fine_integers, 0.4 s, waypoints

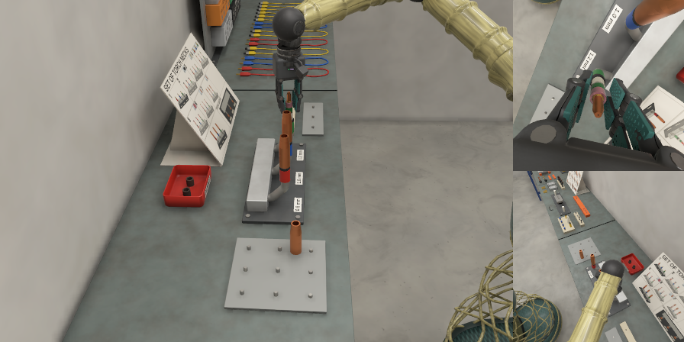R 691 -432 188, 1 0 -100, 99 12 1, 29. Base. Camera 825 869 879, -2 -82 -58, -100 6 -5
69065,-43227,18829,20823,23455,146,2892,0,0,0

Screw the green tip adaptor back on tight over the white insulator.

69004,-43303,18771,9658,29784,86,2896,-3,3,-2
